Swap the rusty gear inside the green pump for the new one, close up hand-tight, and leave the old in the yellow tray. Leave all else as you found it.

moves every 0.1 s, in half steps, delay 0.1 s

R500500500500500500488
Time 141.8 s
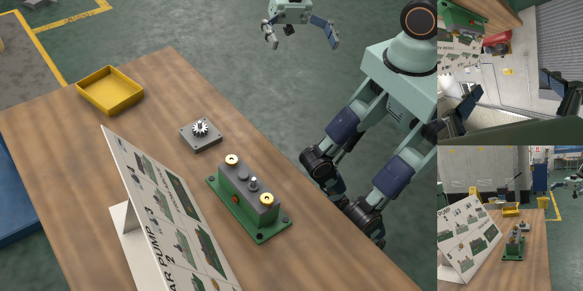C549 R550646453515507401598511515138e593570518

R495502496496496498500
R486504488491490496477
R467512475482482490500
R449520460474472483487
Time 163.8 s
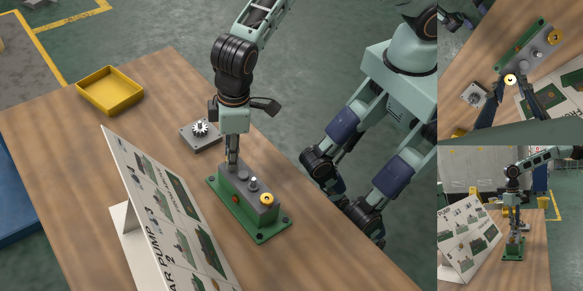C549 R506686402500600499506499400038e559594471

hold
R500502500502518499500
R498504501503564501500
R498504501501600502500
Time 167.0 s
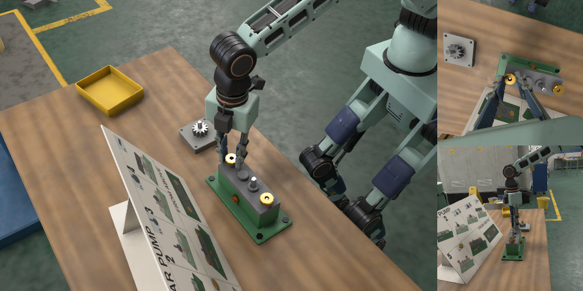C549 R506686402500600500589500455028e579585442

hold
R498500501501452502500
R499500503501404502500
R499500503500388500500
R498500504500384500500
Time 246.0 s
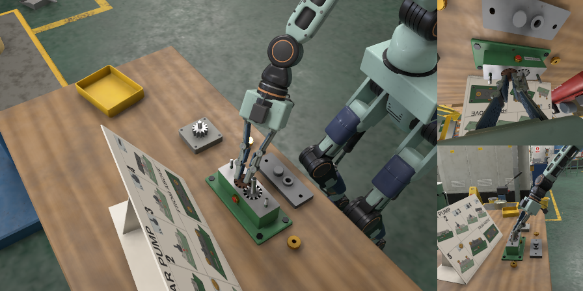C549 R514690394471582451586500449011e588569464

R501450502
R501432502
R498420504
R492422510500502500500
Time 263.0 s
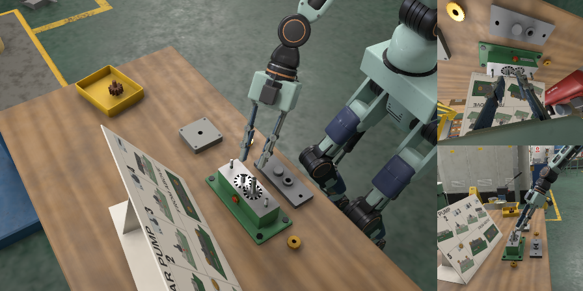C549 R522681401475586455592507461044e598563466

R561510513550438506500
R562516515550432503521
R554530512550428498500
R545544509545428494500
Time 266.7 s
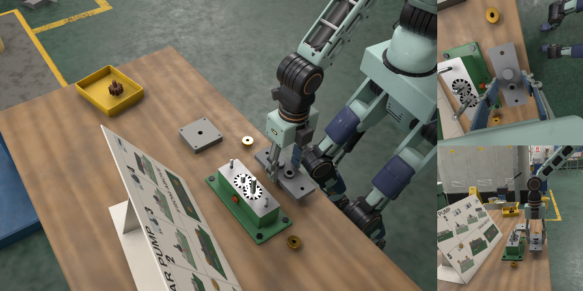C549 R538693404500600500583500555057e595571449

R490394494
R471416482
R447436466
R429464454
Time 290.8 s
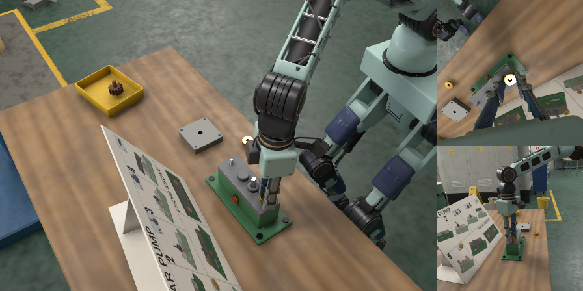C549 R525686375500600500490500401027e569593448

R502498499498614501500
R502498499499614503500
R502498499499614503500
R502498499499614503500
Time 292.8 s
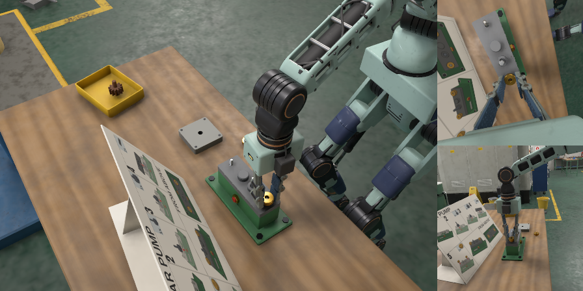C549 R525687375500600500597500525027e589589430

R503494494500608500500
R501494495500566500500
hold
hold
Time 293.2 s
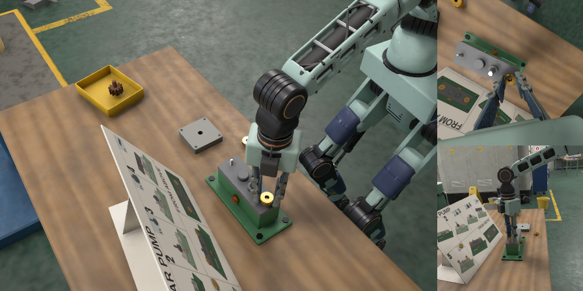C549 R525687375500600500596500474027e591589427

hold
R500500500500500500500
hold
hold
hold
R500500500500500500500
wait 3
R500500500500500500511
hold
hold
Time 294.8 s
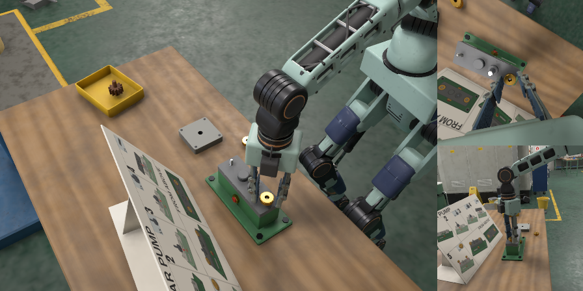C549 R525687375500600500598500482038e591589428

R501496497500388500500
R500498500500386500500
R500500500500386500500
R500500500500384500500
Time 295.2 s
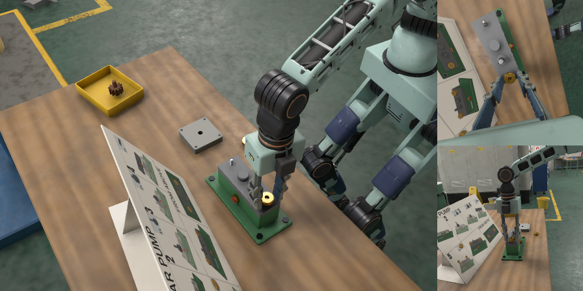C549 R525686375500600500579500561038e587588432

R500500500500384500500
R500500500500386500500
R501502502502388499500
R500502500502386499500
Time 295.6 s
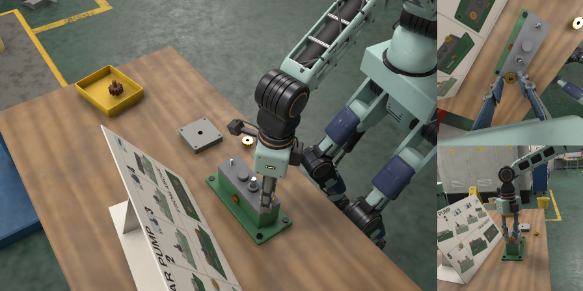C549 R525686374500600500503500600038e583588436

R500500500500386500500
R498500501500386500500
R500500500502386499500
R500502500502386499500
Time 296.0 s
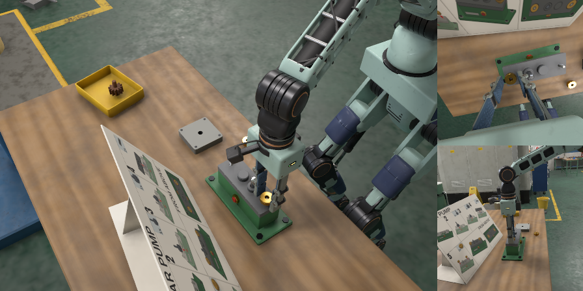C549 R525686375500600500425500567038e579588439

R500502500501386497500
R499500503501386497500
R500500500500386500500
R502500499500388500500
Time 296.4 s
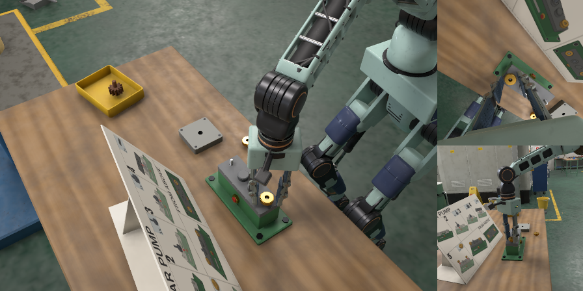C549 R525686375501600500401501486038e575589443

R500500500502388499500
R498502501502386499500
R500502500500386500500
R503500501499386498500
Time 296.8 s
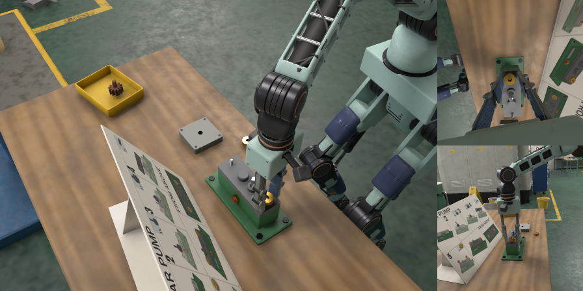C549 R525686374500600500447500415038e571591446

R501500502501386497500
R498502501502396499462
R499500498500438500500
hold
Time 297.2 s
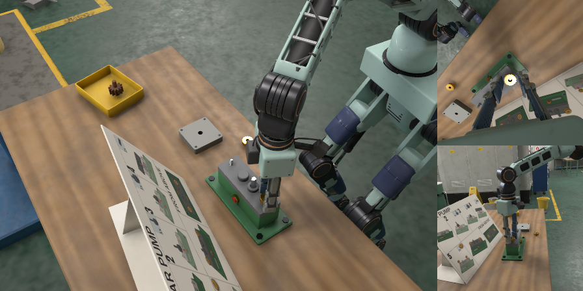C549 R525686375500600500523500403037e568593449

R500500500500498500500
hold
hold
hold
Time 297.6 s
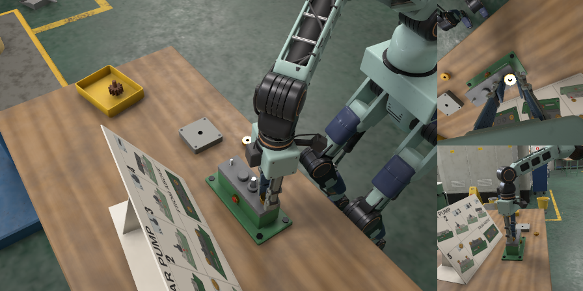C549 R525686375500600500526500403028e568593449

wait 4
R501502497
hold
hold
R501502497500548500500
R501502497498598501500
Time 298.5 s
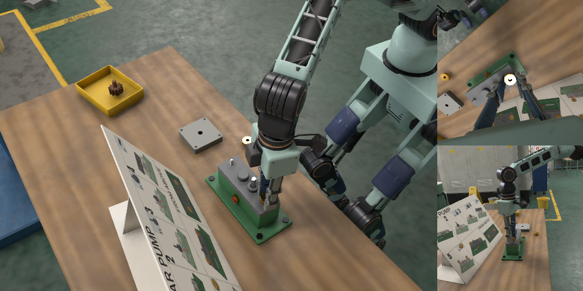C549 R525686375500600500512500401027e569593448

R501502497499614503500e515490489
R501500497498614501500
R501500497498614501500
R501500497498616501500
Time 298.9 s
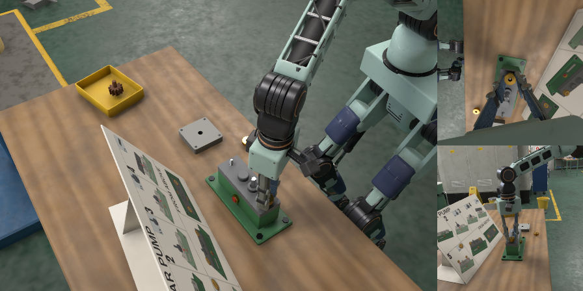C549 R525686375501600500431501427027e572591445

R501500497498614501500
R501500497499614503500
R501500497499614503500
R501500497499614503500
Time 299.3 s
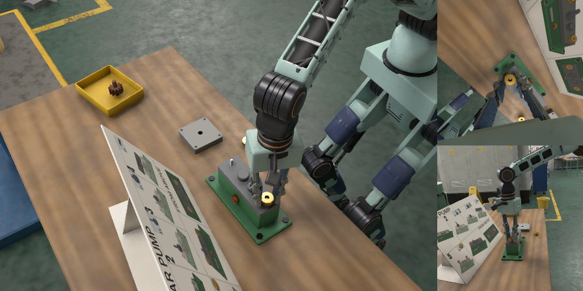C549 R525686375501600500400501506027e576589442

R502498496499614503500
R502498496499614503500
R502498496499616503500
R502498496499614503500
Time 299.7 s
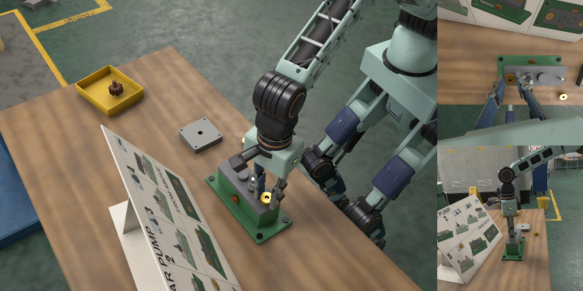C549 R525686375501600500440500580027e580588438

R502498496499614503500
R502498496499614503500
R502498496500612500500
R502498496500614500500
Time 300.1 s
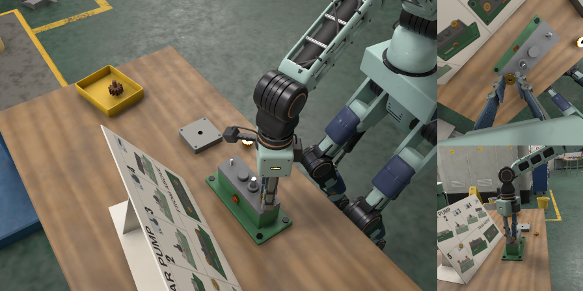C549 R525687375501600500522500597027e584588434

R502498496500616500500
R502496496500614500500
R503496494500614500500
R503496494500614500500
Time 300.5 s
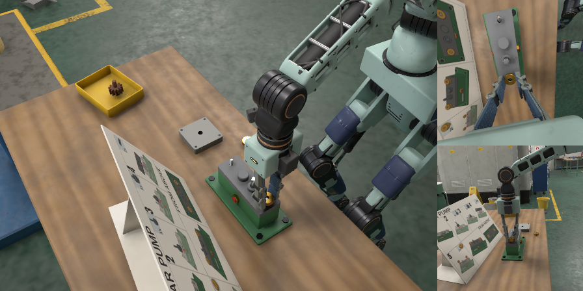C549 R525687375501600500590499545027e588589430

R503496494500614500500
R503496494500608500500
R503496494500566500500
hold
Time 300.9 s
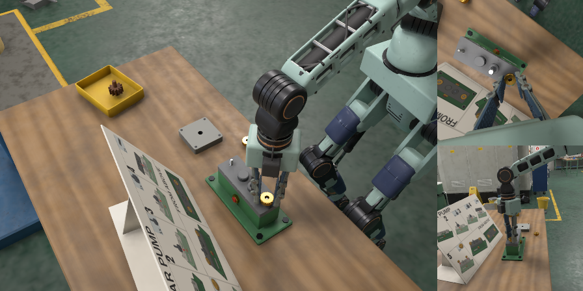C549 R525687375501600501597500475027e591590427

R503496494498502501500
hold
hold
R500500500500500500500
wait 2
R502500499
R502500499500500500511
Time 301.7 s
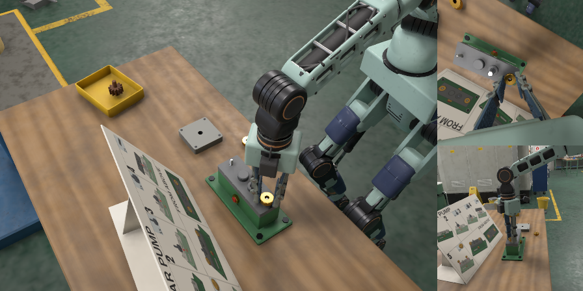C549 R525687375501600501596500473027e591590427

hold
hold
hold
R498500501500496500500
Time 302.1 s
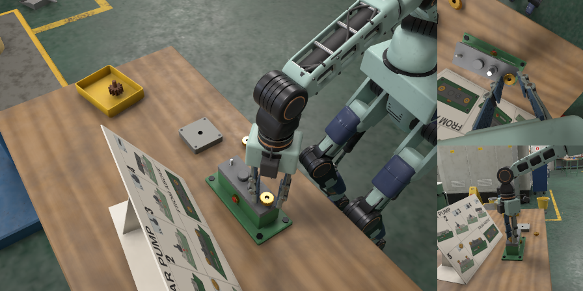C549 R525687375501600501596500473038e591590427

R499498498498458501500
R502498496498414501500
R502498499500392500500
R499498498500386500500
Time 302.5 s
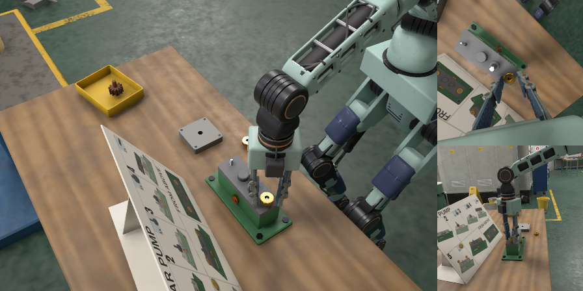C549 R525686374500600500599500516038e589589429

R498498501500386500500
R500500500500386500500
R500500500500386500500
R500500500500386500500
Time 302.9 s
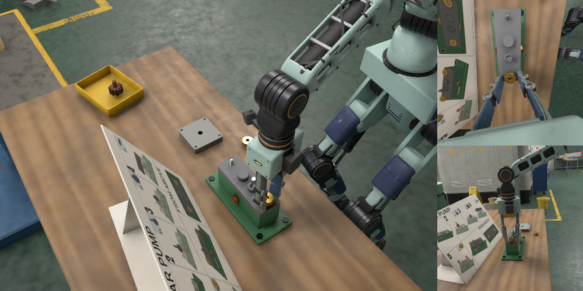C549 R525686374500600500550500586038e586588433

R501500502500388500500
R500502500502388499500
R498502501502386499500
R498502501500386500500
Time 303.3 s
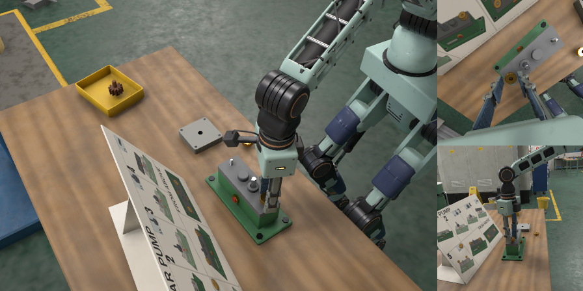C549 R525686374500600500467500595039e582588437

R500500500500386500500
R502500499502384499500
R500502500502386499500
R498500501500386500500
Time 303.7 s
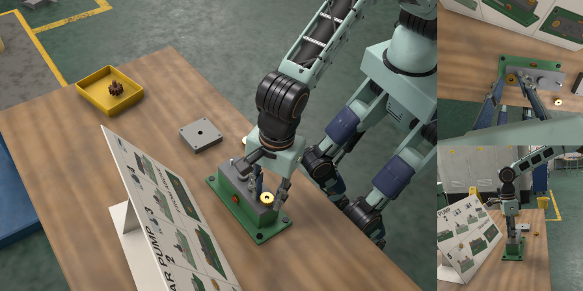C549 R525686374500600500406500535039e578589441

R501500502500386500500
R500500500502386499500
R500500500502384499500
R500502500501386497500
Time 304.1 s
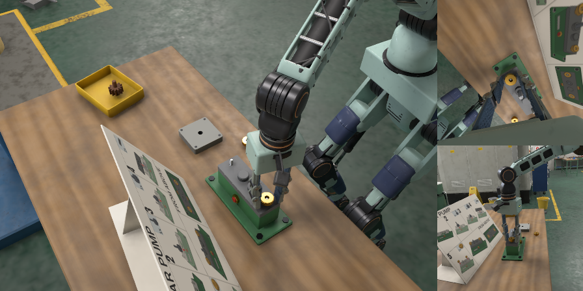C549 R525686374500600500413500452039e574590444

R500502500501384497500
R500500500502388499500
R501500502500386500500
R500502500500390500462
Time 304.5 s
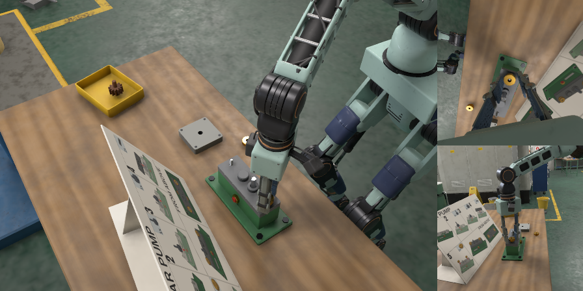C549 R525686374500600500481500402038e570592448

R498502501500426500500
R500500500500470500500
hold
hold
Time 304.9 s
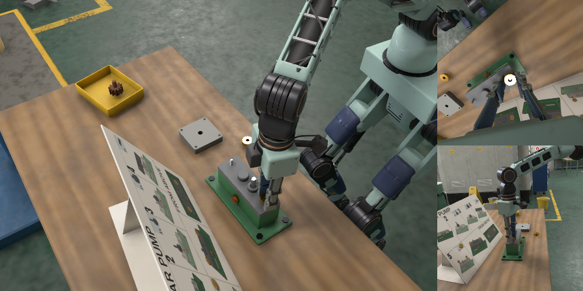C549 R525686375500600500526500404028e568593449

hold
hold
hold
R501498497500550500500
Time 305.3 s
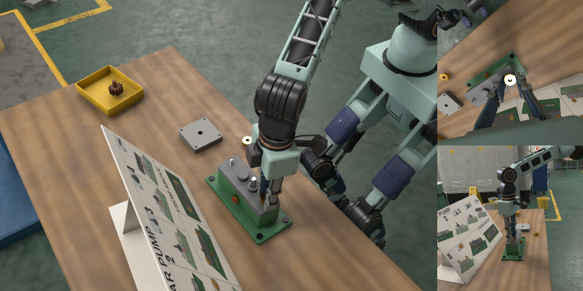C549 R525686375500600500526500403027e568593449

R501498497500598500500
R501498497498612501500
R501498497498614501500e515492489
R501498497498616501500
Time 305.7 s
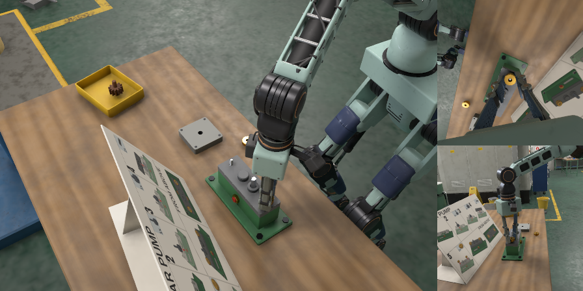C549 R525687375501600500449501414027e571592446

R501498497499614503500
R502498496499614503500
R502498496499614503500
R502496496498614504500
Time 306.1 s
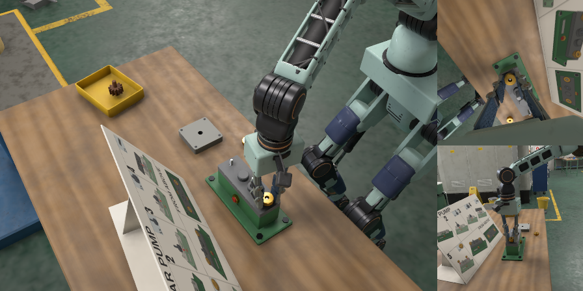C549 R525687375501600501401501484027e575590442

R502496496498614504500
R502496496499616503500
R502496496499614503500
R502496496499614503500
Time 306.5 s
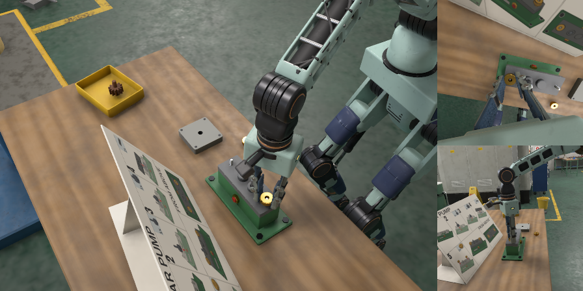C549 R525687375501600500424501565027e579589439

R502496496499616503500
R502496496501616502500
R502496496500614500500
R502496496500614500500
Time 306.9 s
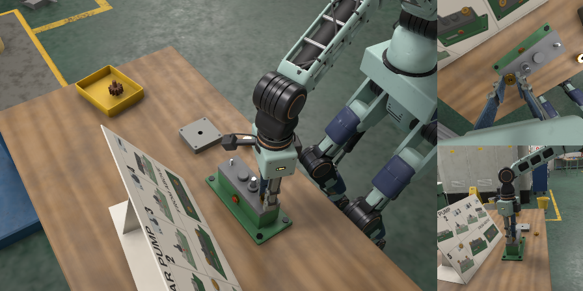C549 R525687375501600500501500600027e583588435

R504496495501614502500
R504494495501614502500
R503494494500616500500
R503494494498614501500
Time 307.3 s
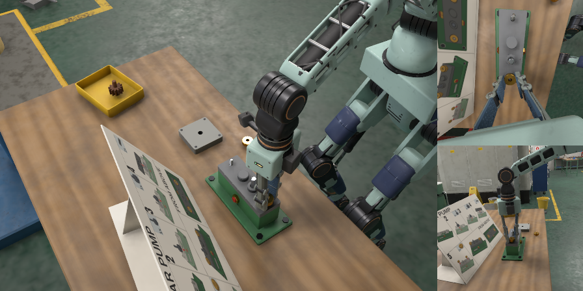C549 R525687375501600500578499563027e587589431

R503494494498614501500
R503494494498616501500
R503494494498606501500
R503494494498566501500
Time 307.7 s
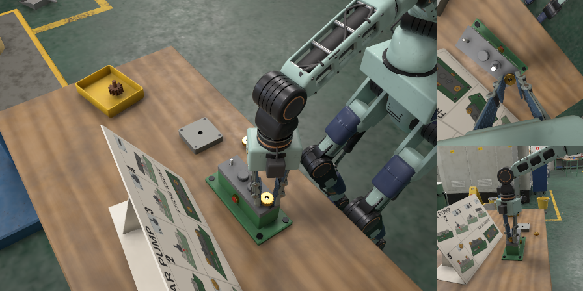C549 R525687375501600500599499484027e591590427

R503494494498524501500
hold
hold
R500500500500500500500
hold
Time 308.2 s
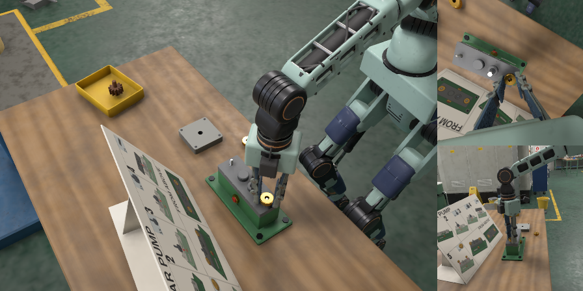C549 R525687375501600500596500473027e591590427

hold
R502500499
R502500499500500500511
hold
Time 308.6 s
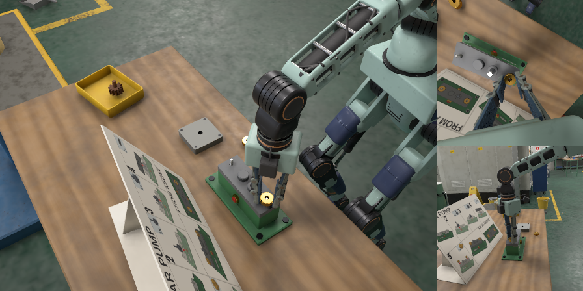C549 R525687375501600500596499473030e592590427

hold
hold
R498500501500496500500
R499498498500460500500
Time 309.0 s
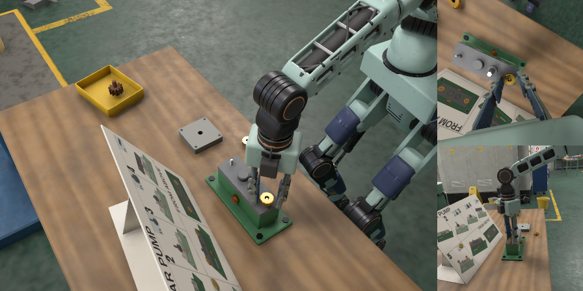C549 R525687375501600500597500474038e592590427

R502496496500414500500
R501496497498390501500
R500498500500386500500
R498500501500386500500
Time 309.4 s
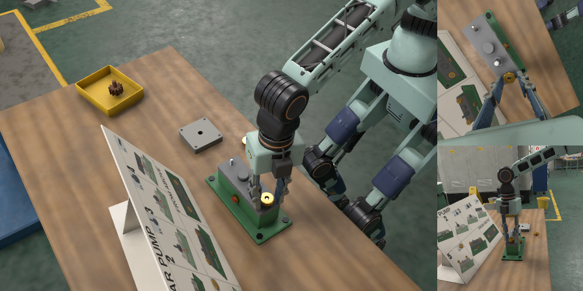C549 R525687374500600500588500547038e589589430

R500500500500386500500
R500500500500386500500
R500500500500386500500
R500500500500386500500
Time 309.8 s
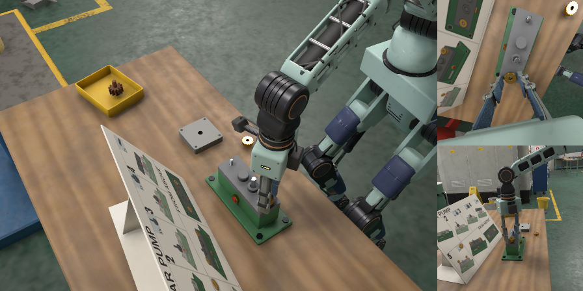C549 R525687374500600500520500598038e585588434

R500500500500386500500
R500500500502388499500
R500502500502386499500
R498502501500386500500
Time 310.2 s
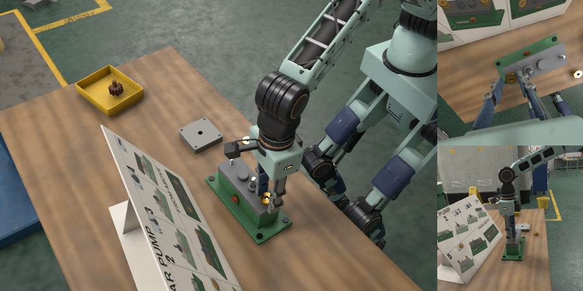C549 R525687374500600500438500579038e581588438

R499500503500386500500
R501500502502386499500
R500500500502386499500
R499500498502386499500
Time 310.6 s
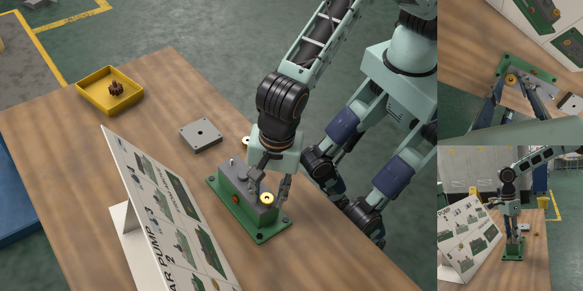C549 R525687374500600500400500503038e577589441

R500500500502386499500
R500502500501386497500
R500502500499386498500
R500500500500386500500
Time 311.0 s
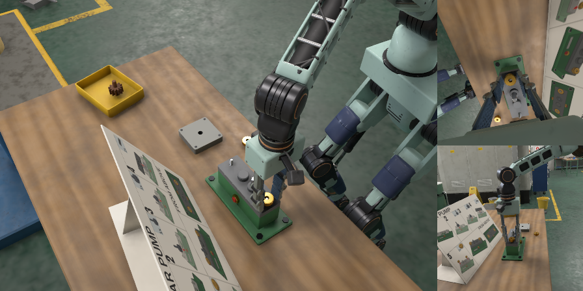C549 R525687374500600500433500426038e573591445

R501500502502386499500
R500502500502386499500
R500502500501388497462
R500500500499424498500
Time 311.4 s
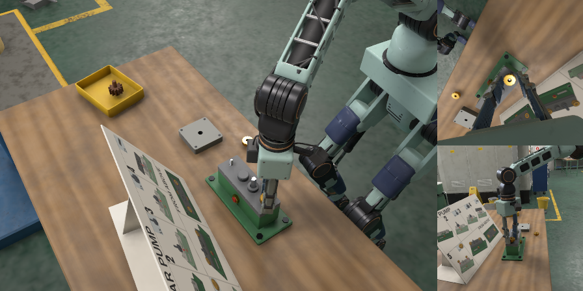C549 R525687374500600500513500401038e569593448

R500500500500472500500
hold
hold
hold
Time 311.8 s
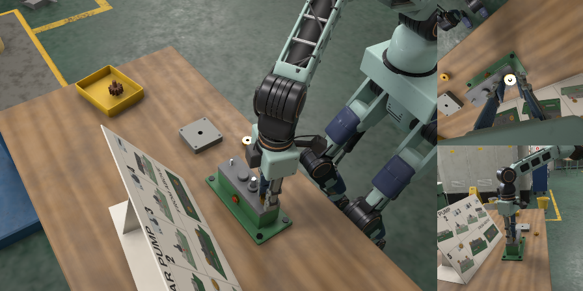C549 R525686375500600500526500403027e568593449

hold
hold
R501500497498546501500
R501500497498594501500
